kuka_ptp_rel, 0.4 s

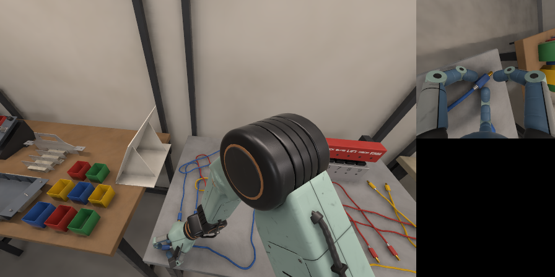R joints -39 38 127 101 35 -106, 227 403 876, -19 63 -75, 72 61 33, 31, tips 0 -24 132, 20 12 132, -20 12 133. Torso joints 301. Base. Camera 54 222 1561, 75 11 -66, 14 -99 0

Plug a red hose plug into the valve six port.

PTP_REL {A1 -0.41, A2 -6.69, A3 1.17, A4 -7.56, A5 -0.77, A6 9.65}
GRIP(30.3)
